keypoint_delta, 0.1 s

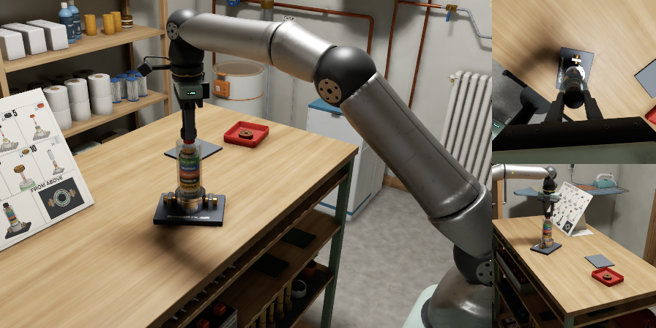R -115 438 998, 0 100 0, -25 0 97, 32. Camera 651, 1 46 89, 100 -3 0

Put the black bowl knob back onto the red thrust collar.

R499502500484499508516499491
